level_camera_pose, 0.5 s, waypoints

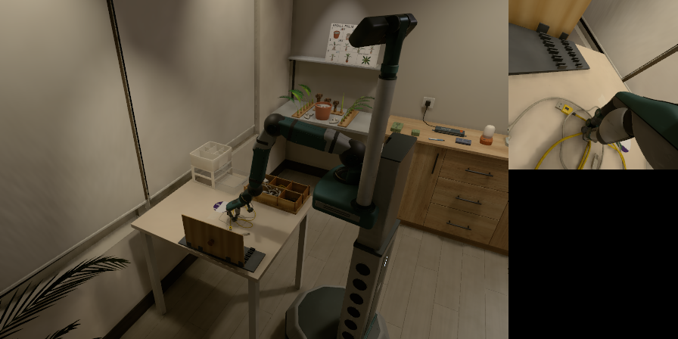R -105 1129 1421, 3 99 12, -98 1 20, 0, tips 15 41 125, 24 46 124, 7 51 127. Base. Camera 1151, 0 51 86, 100 0 0
R474782605503599512402501520000t500500500i500500500m500500500 B500500500

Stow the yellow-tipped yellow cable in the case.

R474776605503599511402501521000t501513496i499497499m499492496
